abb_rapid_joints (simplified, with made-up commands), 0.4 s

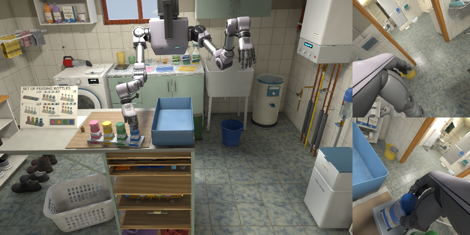R joints 41 -2 62 14 -68 -25, 689 -209 135, 0 0 -100, 91 42 0, 47, tips 16 14 124, 23 76 126, 5 76 125, -12 43 56, -28 40 51. L joints 57 27 95 27 -114 3, 593 425 471, 0 0 -100, -100 0 0, 96, tips 15 12 123, 26 -105 124, 5 -106 125, -16 -106 122, -40 -102 103. Torso joints 788. Base. Camera 1954 79 851, -88 -2 -47, -1 100 -3
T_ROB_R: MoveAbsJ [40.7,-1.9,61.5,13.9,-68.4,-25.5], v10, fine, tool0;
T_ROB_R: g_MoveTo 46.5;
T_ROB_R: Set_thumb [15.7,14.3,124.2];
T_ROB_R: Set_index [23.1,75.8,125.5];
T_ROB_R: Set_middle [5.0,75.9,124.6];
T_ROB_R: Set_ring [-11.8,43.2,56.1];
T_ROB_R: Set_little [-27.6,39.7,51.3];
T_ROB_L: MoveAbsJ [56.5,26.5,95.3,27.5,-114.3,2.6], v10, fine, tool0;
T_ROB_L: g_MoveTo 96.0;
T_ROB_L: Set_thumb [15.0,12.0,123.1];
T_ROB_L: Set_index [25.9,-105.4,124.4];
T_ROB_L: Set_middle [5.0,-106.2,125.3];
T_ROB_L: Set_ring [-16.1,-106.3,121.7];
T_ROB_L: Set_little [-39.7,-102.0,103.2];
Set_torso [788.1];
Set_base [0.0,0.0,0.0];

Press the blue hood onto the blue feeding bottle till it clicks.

T_ROB_R: MoveAbsJ [40.6,-1.7,62.0,14.4,-68.4,-25.5], v10, fine, tool0;
T_ROB_R: g_MoveTo 49.1;
T_ROB_R: Set_thumb [15.8,13.6,124.2];
T_ROB_R: Set_index [23.2,77.8,125.4];
T_ROB_R: Set_middle [5.0,78.0,124.7];
T_ROB_R: Set_ring [-11.7,43.3,56.1];
T_ROB_R: Set_little [-27.4,39.8,51.2];
T_ROB_L: MoveAbsJ [56.6,26.5,95.3,27.5,-114.3,2.6], v10, fine, tool0;
T_ROB_L: Set_thumb [15.0,11.9,123.1];
Set_base [0.0,0.1,0.0];
